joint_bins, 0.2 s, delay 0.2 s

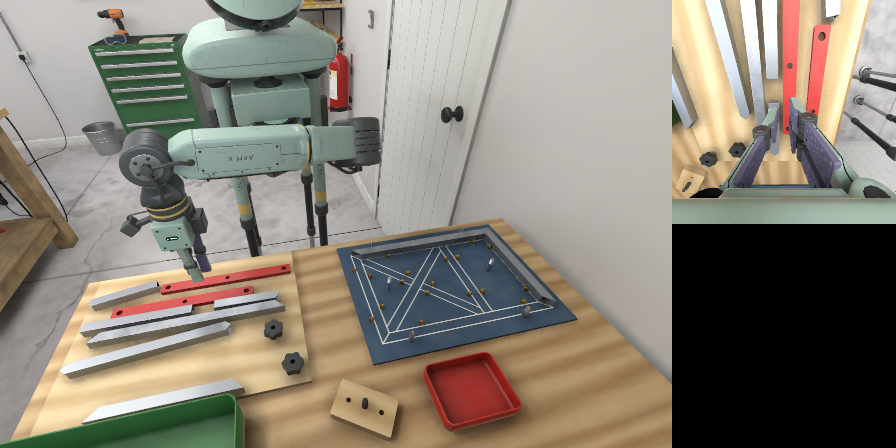R joints -28 113 75 108 63 97 9, 593 -226 966, -1 1 -100, -100 7 1, 13. Torso joints 590. Base. Camera 1090 -78 1428, -75 21 -63, 28 96 -2

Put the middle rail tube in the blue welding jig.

156 128 140 106 132 126 125 27 128 128 128 128
